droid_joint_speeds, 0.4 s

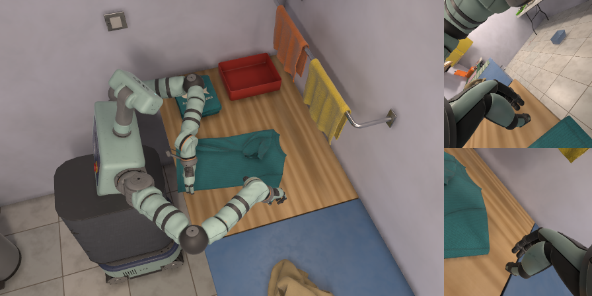R joints 99 90 -82 103 -118 60 -156, 616 -339 879, 0 -1 -100, 100 7 0, 19, tips 12 23 104, 18 55 106, 3 55 105. L joints 115 20 -76 110 98 -59 40, 310 -189 877, 1 0 -100, 11 99 0, 17, tips 13 -24 105, 18 -55 106, 4 -54 105. Torso joints 119. Base. Camera 233 -975 2265, 15 55 -82, 96 -27 0

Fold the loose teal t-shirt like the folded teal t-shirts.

[-0.03, 0.00, 0.00, -0.04, 0.05, -0.05, -0.04, 0.76, 0.000, 0.000, 0.000, 0.000, 0.000, 0.000, 0.000, 0.000, 0.000, 0.01, -0.04, 0.00, -0.07, 0.03, -0.01, -0.03, 0.79, 0.000, 0.000, 0.000, 0.000, 0.000, 0.000, 0.000, 0.000, 0.000, 0.000, -0.026, 0.109, 0.078]
